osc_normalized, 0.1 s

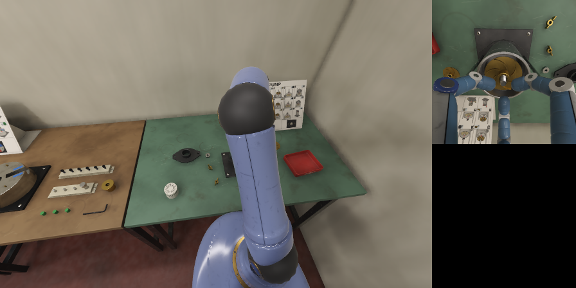R 513 -75 1084, 0 0 -100, 50 86 1, 27, tips 0 -22 133, 18 10 133, -18 10 133. Base. Head -9 49. Camera 17 139 1617, 65 -10 -75, -15 -99 0

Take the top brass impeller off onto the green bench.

[-0.002, 0.001, -0.057, 0.000, 0.000, 0.000, 0.81, 0.000, 0.000, 0.000, 0.000, 0.000, 0.000, 0.000, 0.000, 0.000, 0.000, 0.000, 0.000, 0.000, 0.000]
